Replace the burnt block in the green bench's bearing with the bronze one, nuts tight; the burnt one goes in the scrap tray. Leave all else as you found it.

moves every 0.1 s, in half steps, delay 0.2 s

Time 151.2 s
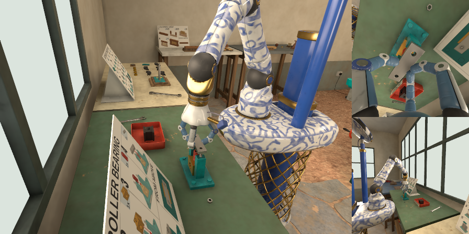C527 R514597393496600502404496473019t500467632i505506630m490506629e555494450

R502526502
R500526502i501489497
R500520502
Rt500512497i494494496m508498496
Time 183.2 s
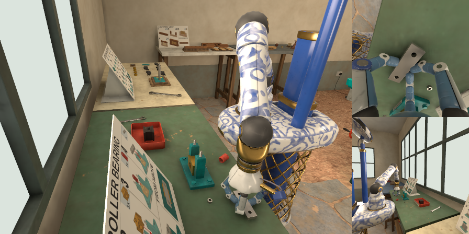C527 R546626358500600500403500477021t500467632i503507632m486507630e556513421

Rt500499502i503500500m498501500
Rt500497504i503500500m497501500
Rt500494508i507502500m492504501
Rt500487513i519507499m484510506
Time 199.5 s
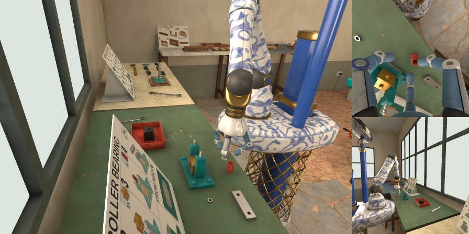C527 R546610398500600500550500414048t500455640i522513638m478513638e557492456

R513512476t500499501i502501502
R513516476t500498501i502501502m498501502
R511518480t500497502i502501502
R509522489t500497502i502501502m498501502
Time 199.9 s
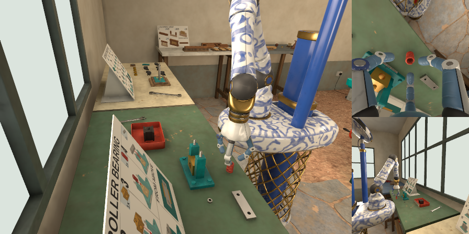C527 R548613393500600500550500414052t500454641i524514640m476514640e555494451

R503526495t500496503i502501502m498501502
R500524500t500496503i502501502
R500516500t500495502m498501501
R502508500t500494502i502501502m498501502
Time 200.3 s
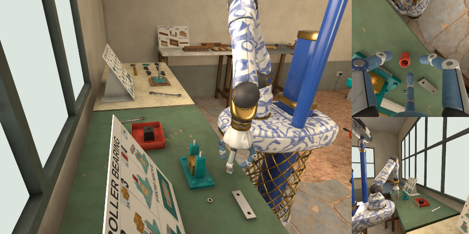C527 R549618392500600500550500414059t500449645i527516643m473515642e553496447

Rt500495501i502501501
Ri502502502m498501502
Ri502502501m498501501
Rt500511500i497498501m503498501
Rt500509501i497498501m503498501
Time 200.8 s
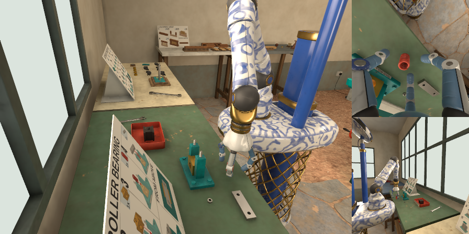C527 R549619392500600500550500414068t500443646i530518645m471517645e553497446

Rt500508501i493496498m507496498
Rt500507501i493496498m507496498
Rt500508501i493496498m507496498
Rt500508500i493496497m507496497
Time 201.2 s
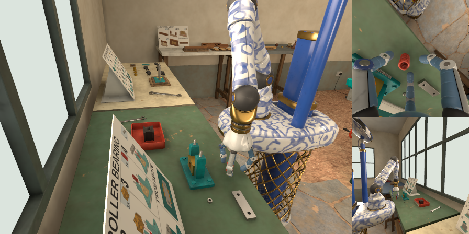C527 R549619392500600500550500414051t500454648i524514644m477513644e553497447

Rt500508500i493496497m507496497
Rt500508500i494496497m507496497
Rt500508500i494496497m506497497
Rt500508499i494496496m506497496
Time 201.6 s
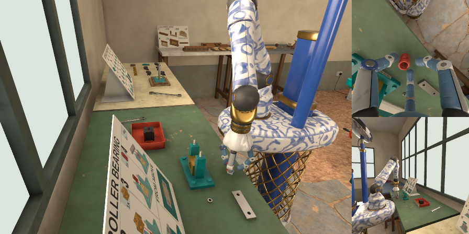C527 R549619392500600500550500414031t500465648i516509641m485509641e553497447

Rt500508499i494497496m506497496
Rt500508499i494497496m506497496
Rt500506499i494497496m506497496
Rt500508499i494497496m505496496
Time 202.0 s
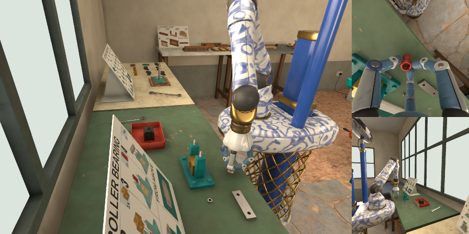C527 R549619392500600500550500414016t500474647i510506637m491505636e553497447

R500498500t500509498i494497496m505496496
R500494500t500510497
R500482500t500511496
R500468502i495496496
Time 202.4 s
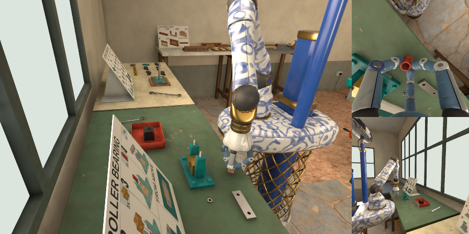C527 R549618392500600500550500414014t500474648i509506636m492505636e553497447

R498452502500502500500m504497497
R496436501500506500500
R488424500500518498500
R480420499502532498500
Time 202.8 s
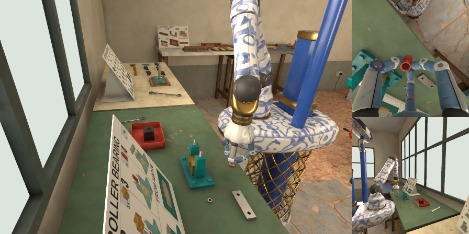C527 R549608392499600500548500413014t500475648i509506636m491506636e557492452

R466426499502554500500
R453434498502574500500
R444446502502586498500
R440462502502592498500
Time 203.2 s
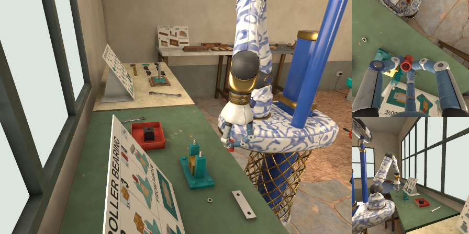C527 R542592392500600500512500401014t500475648i509506636m491506636e564488458

R437478500502594500500
R437490500502594502500
R438498502500594502500
R440502502500592500500e477514491
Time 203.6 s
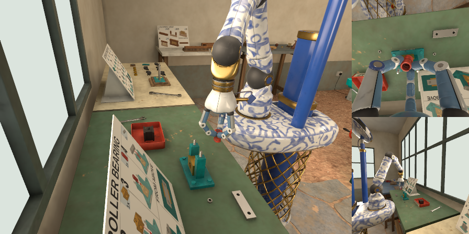C527 R529586392501600501444501417014t500475648i509506636m491506636e562489456

R446506501500582500500e474514489
R454512502500568500500
R470518500500548502500
R482522500500530502500
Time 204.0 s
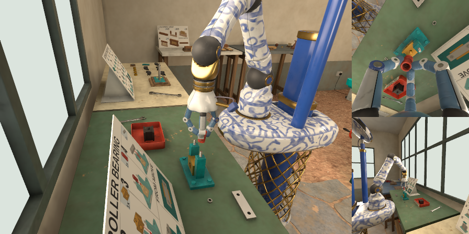C527 R517588393501600500407501464014t500475648i509506636m491506636e557492454

R492522501500514500500
R498522500
R500514500
R500508500
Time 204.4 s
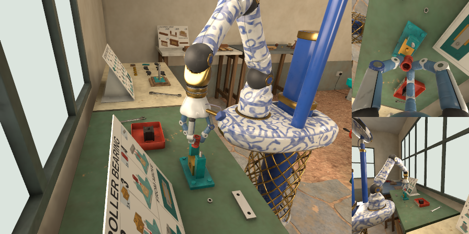C527 R514593393501600500402501478014t500475648i509506636m491506636e555494452

hold
hold
hold
R502508500499500496500
R502516500501500490500
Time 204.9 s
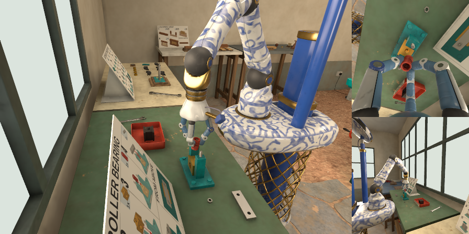C527 R514594393500600500403500478014t500475648i509506636m491506636e555494452

R502524500500500484500
R502528500500502482500
R502528502500502486500
R500526502
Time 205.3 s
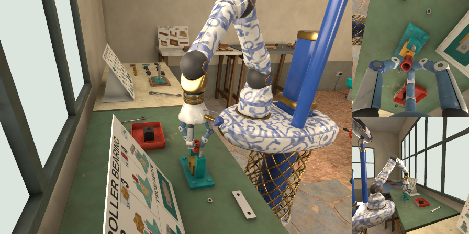C527 R515598393509600500403509478014t500475648i509506636m491506636e549497450

R500520502500500498500
R500514500
R500512500
R502512500
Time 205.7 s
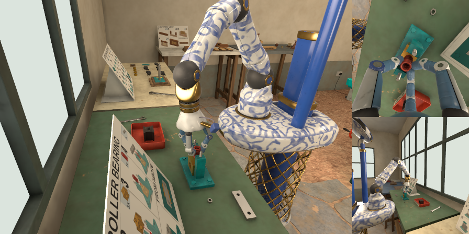C527 R515603393514599500403514478014t500475648i509506636m491506636e546500449

R500510500
R500508500
hold
hold
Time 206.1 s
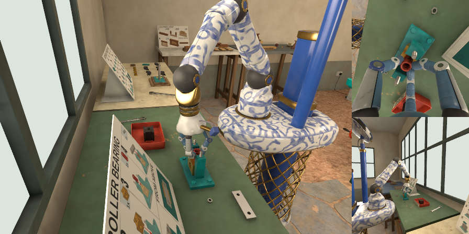C527 R515606393514599500403514478014t500475648i509506636m491506636e546500449

Rt500502499i496497497m503498498
Rt500501499i499499499m501499499
Rt500499500i501500500m499500500
Ri501501500m499501500
Rt500499500i502501500m498501500
Rt500498501i502502500m497502500
Rt500491501i506503499m494503499
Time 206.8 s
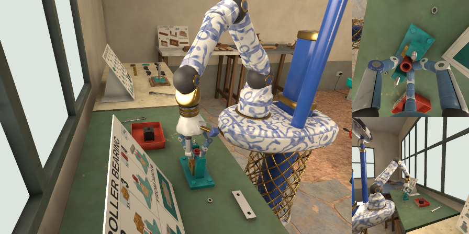C527 R515606393514599500403514479017t500473648i510506636m491506636e546501449

Rt500482500i511506498m488506498
Rt500482499i514507498m486508498
Rt500488498i515508501m485509502
Ri511506503m489506503
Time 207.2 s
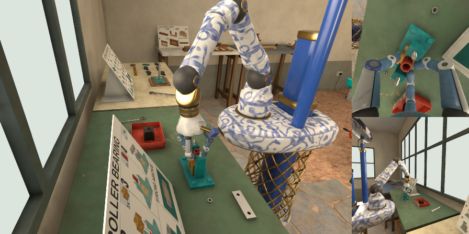C527 R515606393514599500403514478038t500460649i518511634m482510634e546500449

Rt500499499
Rt500502499
Rt500504499
Rt500504499
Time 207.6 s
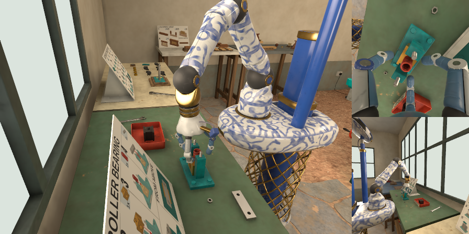C527 R515606393514599500403514478062t500453647i530518637m469518636e546500449

Rt500504499
Rt500503497
Rt500503496
Rt500503495
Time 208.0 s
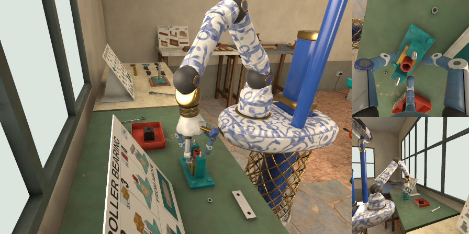C527 R515606393514599500403514478059t500458645i531518637m469518636e546500449

Rt500504495
Rt500504495
Rt500502497
R500498500t500501498
hold
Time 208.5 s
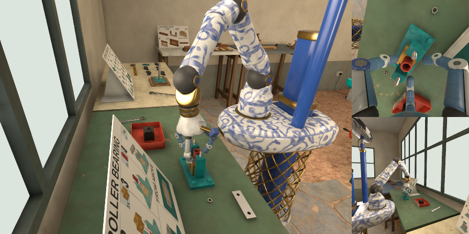C527 R515606393514599500403514478055t500464637i531518637m469518636e546500449

R500498500
R500492500
R500484500
R500472500
R500460500
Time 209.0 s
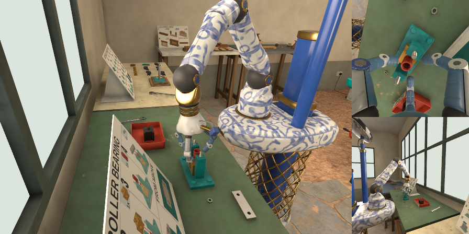C527 R515604393514599500403514478055t500464636i531518637m469518636e546500449

R505452495
R514450486500500502500
R530460468501500506500
R548474451501502510500
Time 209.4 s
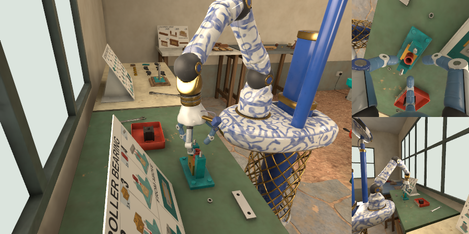C527 R517595391513599500403513479055t500464636i531518637m469518636e550497451

R563490433500502514500
R574506423500502514500
R576524423499502510500
R571540426499502508500
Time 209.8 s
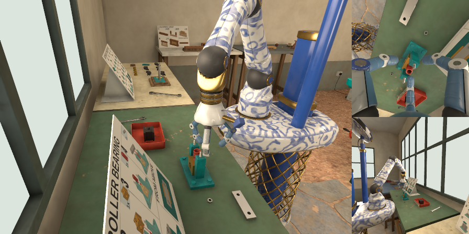C527 R529592378504600500402504480055t500464636i531518637m469518636e558495444

R563554433501502504500
R558562440500502500500
R542566456498502500500
R528564472498502500500e493532463
